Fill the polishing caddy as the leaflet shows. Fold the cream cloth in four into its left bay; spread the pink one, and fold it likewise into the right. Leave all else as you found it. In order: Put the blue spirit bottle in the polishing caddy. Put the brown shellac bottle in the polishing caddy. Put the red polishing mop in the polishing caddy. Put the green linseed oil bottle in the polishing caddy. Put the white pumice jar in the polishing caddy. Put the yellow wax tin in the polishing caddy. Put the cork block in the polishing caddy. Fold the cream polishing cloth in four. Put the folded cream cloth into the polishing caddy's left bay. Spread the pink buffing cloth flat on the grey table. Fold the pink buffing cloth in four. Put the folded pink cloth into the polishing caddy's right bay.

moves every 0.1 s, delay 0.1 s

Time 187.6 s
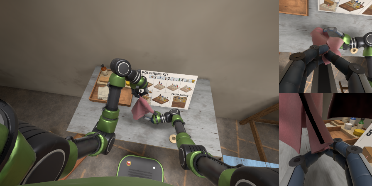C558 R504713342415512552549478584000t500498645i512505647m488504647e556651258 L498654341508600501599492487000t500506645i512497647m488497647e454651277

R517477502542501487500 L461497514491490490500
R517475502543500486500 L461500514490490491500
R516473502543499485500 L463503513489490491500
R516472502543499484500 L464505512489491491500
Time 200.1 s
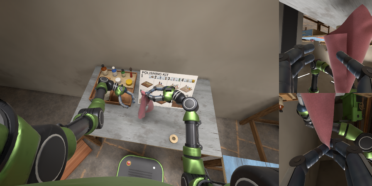C558 R510654342404524511489500401000t500500644i512505647m488504647e555655233 L481699349557540428579499561042t500530645i512471646m488471646e442640300

R482499495500482500500
R485499496500485500500
R491499497
R496499498
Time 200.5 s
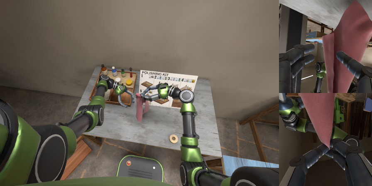C558 R504654340404524489512499401000t500499644i512505647m488504647e555654243 L480699350553542426581499558042t500530645i512471646m488471646e442639302

hold
hold
hold
hold
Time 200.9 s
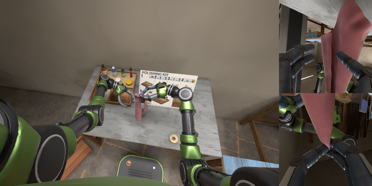C558 R502654340404524485515499401000t500499644i512505647m488504647e555654245 L480699350553542426581499558042t500530645i512471646m488471646e442639302

hold
hold
hold
hold
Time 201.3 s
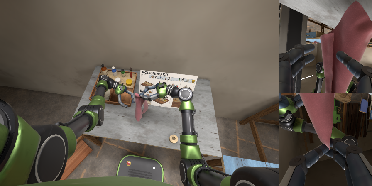C558 R502654340404524486515499401000t500499644i512505647m488504647e555654245 L480699350553542426581499558042t500530645i512471646m488471646e442639302

hold
hold
hold
hold
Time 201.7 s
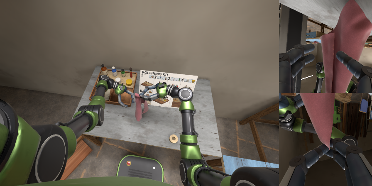C558 R502654340404524486515499401000t500499644i512505647m488504647e555654245 L480699350553542427581499558042t500530645i512471646m488471646e442639302

hold
hold
hold
hold
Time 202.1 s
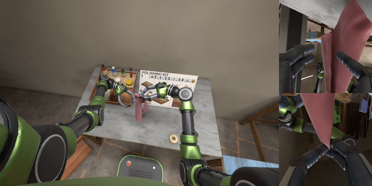C558 R502654340404524486515499401000t500499644i512505647m488504647e555654245 L480699350553542426581499558042t500530645i512471646m488471646e442639302

hold
hold
hold
hold
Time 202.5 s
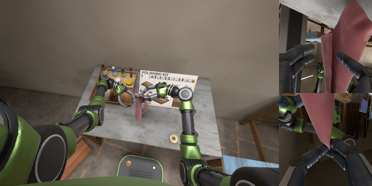C558 R502654340404524486515499401000t500499644i512505647m488504647e555654245 L480699350553542427581499558042t500530645i512471646m488471646e442639302

hold
hold
hold
hold
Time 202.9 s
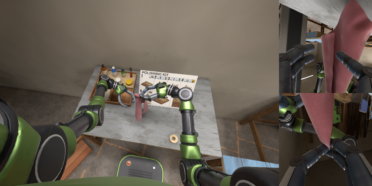C558 R502654340404524486515499401000t500499644i512505647m488504647e555654245 L480699350553542427581499558042t500530645i512471646m488471646e442639302

hold
hold
hold
hold
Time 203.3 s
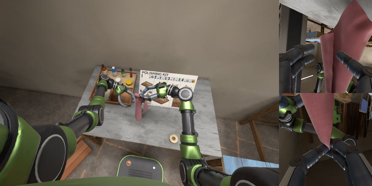C558 R502654340404524486515499401000t500499644i512505647m488504647e555654245 L480699350553542427581499558042t500530645i512471646m488471646e442639302

hold
hold
hold
hold
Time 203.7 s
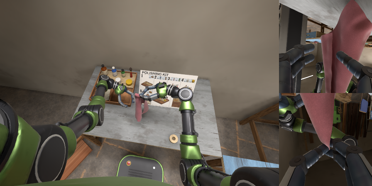C558 R502654340404524486515499401000t500499644i512505647m488504647e555654245 L480699350553542427581499558042t500530645i512471646m488471646e442639302

hold
hold
hold
hold
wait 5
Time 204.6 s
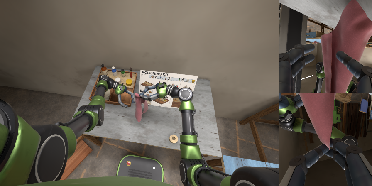C558 R502654340404524486515499401000t500499644i512505647m488504647e555654245 L480699350553542427581499558042t500530645i512471646m488471646e442639302

hold
hold
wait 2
L507503492
L514507485500501501500
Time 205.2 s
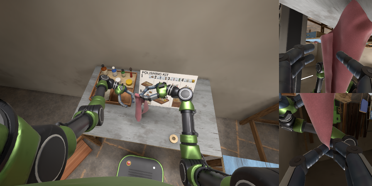C558 R502654340404524486515499401000t500499644i512505647m488504647e555654245 L480699350553542427581499558042t500530645i512471646m488471646e442639302

L520511479
L521512478500500501500
L520512478
L517511478
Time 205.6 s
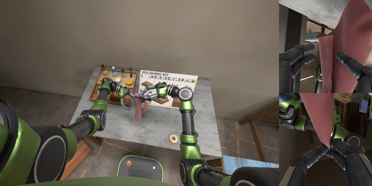C558 R502654340404524486515499401000t500499644i512505647m488504647e555654245 L486703344552542426582500558042t500530645i512471646m488471646e445643296

L515510480
L513509481
L508506488
hold
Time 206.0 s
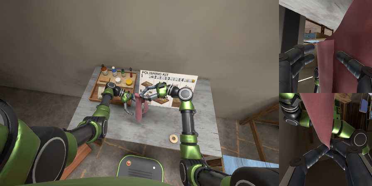C558 R502654340404524486515499401000t500499644i512505647m488504647e555654245 L492706337552542426581500558042t500530645i512471646m488471646e447646290

L501500498
hold
hold
hold
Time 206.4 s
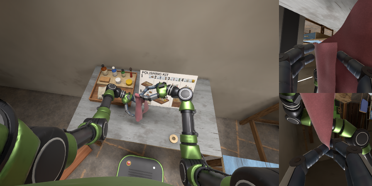C558 R502654340404524486515499401000t500499644i512505647m488504647e555654245 L492707336553542426581500558042t500530645i512471646m488471646e447647288

Lt500495500i500505500m500505500
hold
Lm500505500
Lt500495500i500504500m500505500
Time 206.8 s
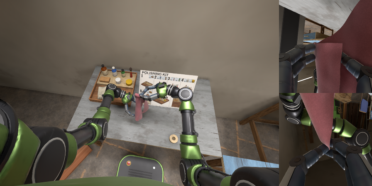C558 R502654340404524486515499401000t500499644i512505647m488504647e555654245 L492707336553542426581500558036t500527645i512474646m488474646e447647288

Li500504500m500505500
Lt500495500i500504500m500505500
Lt500495500i500504500m500505500
Li500504500m500505500
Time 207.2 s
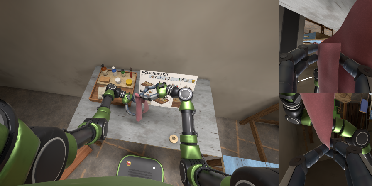C558 R502654340404524486515499401000t500499644i512505647m488504647e555654245 L492707336553542426581500558026t500522645i512478646m488479646e447647288

Lt500496500i500504500m500505500
Lt500496500i500504500m500505500
Lt500496500i500504500m500505500
Lt500496500i500504500m500505500
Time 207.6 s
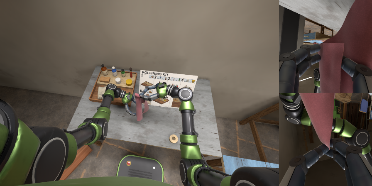C558 R502654340404524486515499401000t500499644i512505647m488504647e555654245 L492707336553542426581500558016t500517645i512483646m488485647e447647288

Lt500496500i500504500m500505500
Lt500496500i500504500m500505500
Lt500495500i500504500m500505500
Lt500495500i500504500m500505500
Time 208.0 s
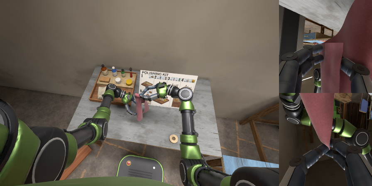C558 R502654340404524486515499401000t500499644i512505647m488504647e555654245 L492707336553542426581500558007t500512645i512487646m488490647e447647288

Lt500495500i500504500m500505500
Lt500495500i500505500m500505500
Lt500495500i500505500m500506500
Lt500494500i500505500
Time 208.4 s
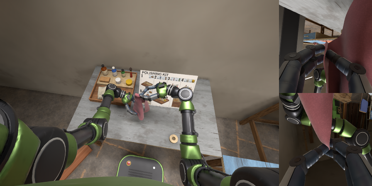C558 R502654340404524486515499401000t500499644i512505647m488504647e555654245 L492707336553542426581500558000t500508646i512491647m488494647e447647288

Lt500498499i500506500
Li500507499
Lt500493497i500505498m500507497
Lt500479490i500514493m500516492
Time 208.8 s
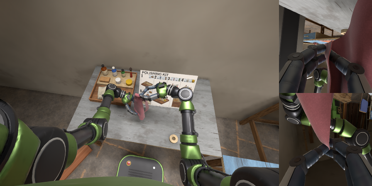C558 R502654340404524486515499401000t500499644i512505647m488504647e555654245 L492707336553542426581500558000t500509647i512493648m488496649e447647288

Lt500468480i500522487m500525485
Lt500463474i500527483m500530481
hold
Lt500465475m500528482
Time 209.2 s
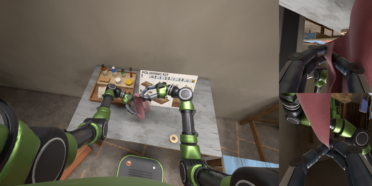C558 R502654340404524486515499401000t500499644i512505647m488504647e555654245 L492707336553542426581500558000t500507646i512495647m488498647e447647288

hold
hold
hold
hold
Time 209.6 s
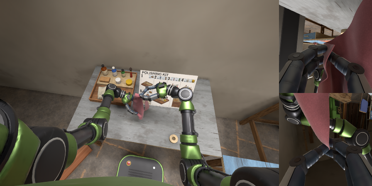C558 R502654340404524486515499401000t500499644i512505647m488504647e555654245 L492707336553542426581500558000t500506646i512495646m488499647e447647288

hold
hold
hold
hold
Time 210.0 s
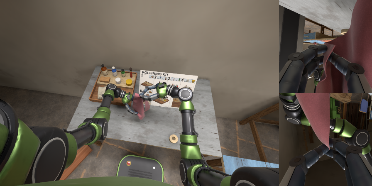C558 R502654340404524486515499401000t500499644i512505647m488504647e555654245 L492707336553542426581500558000t500506646i512495646m488499647e447647288

hold
hold
hold
hold
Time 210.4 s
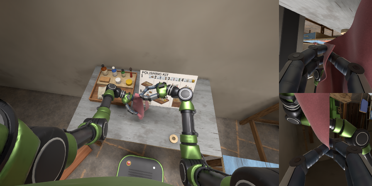C558 R502654340404524486515499401000t500499644i512505647m488504647e555654245 L492707336553542426581500558000t500506646i512495646m488499647e447647288

hold
hold
hold
hold
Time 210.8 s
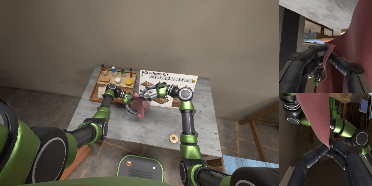C558 R502654340404524486515499401000t500499644i512505647m488504647e555654245 L492707336553542426581500558000t500506646i512495646m488499647e447647288

R504499500498504502500 L500498500502499501500
R508498501496510504500 L499495503503497501500
R514498502492518506500 L499492505505495502500
R519498502490524508500 L498490508507493502500t500466476
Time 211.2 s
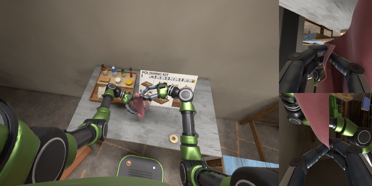C558 R504654340403522489510497401000t500499644i512505647m488504647e555654243 L492707336553544428581500559000t500506646i512495646m488499647e447647287

R523499503487530510500 L497488510509491502500
R525500503486533512500 L496487512510490502500
R527502504485536513500 L495485514511490503500
R527505504484536513500 L494484515511490503500i500525485
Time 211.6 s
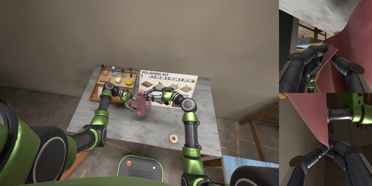C558 R511654343403512520478482404000t500499644i512505647m488504647e555655229 L491703341559552438574496567000t500506646i512495646m488499647e446650281

R527507504485535512500 L494484514510490503500
R525508504485534512500 L495484513510490502500
R524509504486533511500 L495484513510490502500
R522510504486532511500 L496483513510491502500
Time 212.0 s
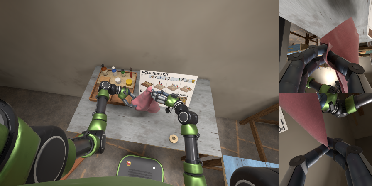C558 R521656346418506557446459427000t500500644i512505647m488504647e554653215 L490698347563561453566489574000t500506646i512495646m488499647e445652275

R522512504486533511500 L497482513509491503500
R523515505486535512500 L498482514510490503500
R524516506486536512500 L498481514510490503500
R523517507485537513500 L500480514511490502500
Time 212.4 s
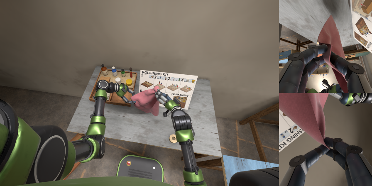C558 R529661348445510583430441461000t500500644i512505647m488504647e558652209 L488692352566568468558482580000t500505645i512495646m488499647e445653270

R521518508485538513500 L502481513511490503500
R518520508484538512500 L504482514511490503500
R516520509484537512500 L505483513511490503500
R514521510484537513500 L507485513510490502500
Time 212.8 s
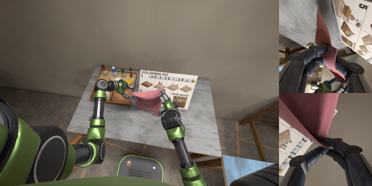C558 R537668352484521596432427505000t500500644i512505647m488504647e560653217 L489686358566574486548473583000t500505645i512496646m488499647e445654265

R512520510484535512500 L509486512510490503500
R510518509485533511500 L510489510509490502500
R508515508487528510500 L509490509509491502500t500469478m500527483
R507511506490522508500 L507493506507493501500
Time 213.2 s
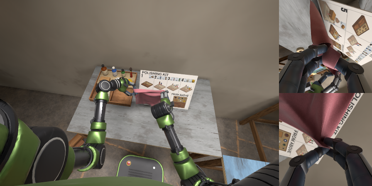C558 R543676355520539590454423544000t500500644i512505647m488504647e555655233 L492681363565576503539464585000t500503644i512495646m488498647e446654260

R505508504493515505500 L504495504505496501500
R503504501496508503500
hold
hold
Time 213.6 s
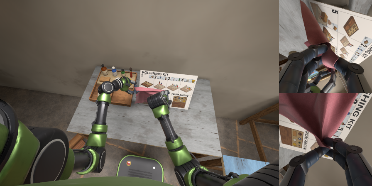C558 R545680356535549580471425559000t500500644i512505647m488504647e551654243 L494680365563577512535459584000t500503644i512495646m488498647e447654258

hold
hold
hold
hold
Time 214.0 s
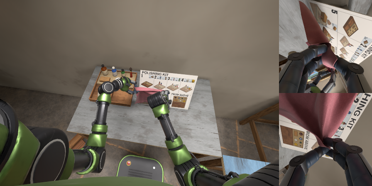C558 R545680356535550579472425560000t500500644i512505647m488504647e551654243 L494680365563577512534459584000t500503644i512495646m488498647e446654258

hold
hold
hold
hold
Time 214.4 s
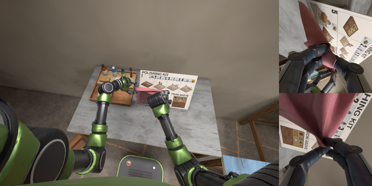C558 R545680357535550579472425560000t500500644i512505647m488504647e551654244 L494680365563577512534459584000t500503644i512495646m488498648e447654258

hold
hold
hold
hold
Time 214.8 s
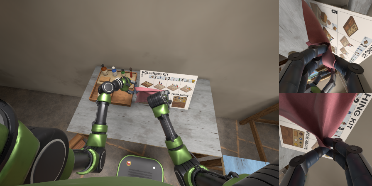C558 R545680357535550579472425560000t500500644i512505647m488504647e551654243 L494680365563577512534459584000t500503644i512495646m488498647e446654258

hold
hold
hold
hold
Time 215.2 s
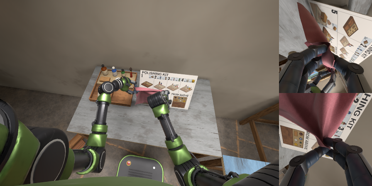C558 R545680357535550579472425560000t500500644i512505647m488504647e551654244 L494680365563577512534459584000t500503644i512495646m488499647e447654258

hold
hold
hold
hold
